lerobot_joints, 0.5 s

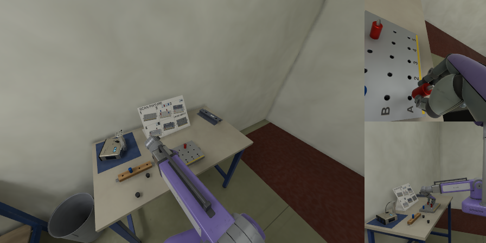R joints -19 83 61 -31 -104 123, 542 60 79, 0 0 -100, -29 -96 0, 14, tips 15 32 122, 23 62 123, 6 62 123, -8 29 64, -17 31 56. Torso joints 709. Base. Head -16 39. Camera 38 148 840, 74 -22 -63, -28 -96 0
{"j1.pos": -18.5, "j2.pos": 82.7, "j3.pos": 61.2, "j4.pos": -30.6, "j5.pos": -104.1, "j6.pos": 123.2, "grip.pos": 16, "thumb_x.pos": 15.2, "thumb_y.pos": 32.4, "thumb_z.pos": 122.0, "index_x.pos": 23.5, "index_y.pos": 62.0, "index_z.pos": 122.8, "middle_x.pos": 6.5, "middle_y.pos": 61.6, "middle_z.pos": 122.8, "ring_x.pos": -7.6, "ring_y.pos": 28.7, "ring_z.pos": 64.4, "little_x.pos": -16.5, "little_y.pos": 31.2, "little_z.pos": 56.3, "t1.pos": 709.1, "forward.pos": 0.0, "left.pos": 0.0, "turn_left.pos": 0.0, "pan.pos": -16.3, "tilt.pos": 39.3}

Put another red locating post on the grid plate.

{"j1.pos": -18.8, "j2.pos": 81.0, "j3.pos": 63.0, "j4.pos": -30.6, "j5.pos": -102.5, "j6.pos": 124.6, "grip.pos": 0, "thumb_x.pos": 17.1, "thumb_y.pos": 42.8, "thumb_z.pos": 118.9, "index_x.pos": 22.9, "index_y.pos": 55.4, "index_z.pos": 121.8, "middle_x.pos": 6.4, "middle_y.pos": 56.8, "middle_z.pos": 121.8, "ring_x.pos": -7.7, "ring_y.pos": 28.8, "ring_z.pos": 62.7, "little_x.pos": -16.6, "little_y.pos": 31.3, "little_z.pos": 57.5, "t1.pos": 709.1, "forward.pos": 0.0, "left.pos": 0.0, "turn_left.pos": 0.0, "pan.pos": -16.3, "tilt.pos": 39.3}
